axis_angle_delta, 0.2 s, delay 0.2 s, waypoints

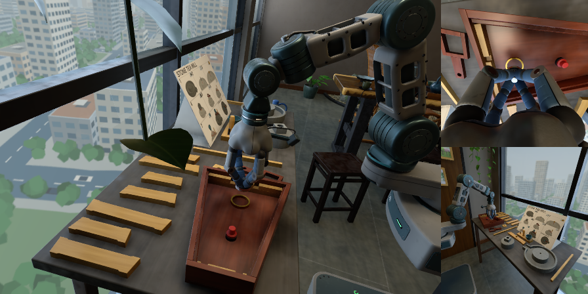R 569 151 91, 0 0 -100, 71 71 0, 8, tips 0 -13 157, 13 0 157, 0 14 157, -14 0 157. Base. Camera 478 739 482, 24 -85 -46, -94 -31 10

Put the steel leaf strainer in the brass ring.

position: 0.0 0.1 -0.5; rotation: 0.11 -0.28 0.95 0.9; gripper: 0.0; thumb: 0.0 1.0 -0.5; index: -1.5 0.0 -0.8; middle: 0.0 -1.6 -0.8; ring: 1.4 0.0 -0.8
base: 0.0 0.0 0.0
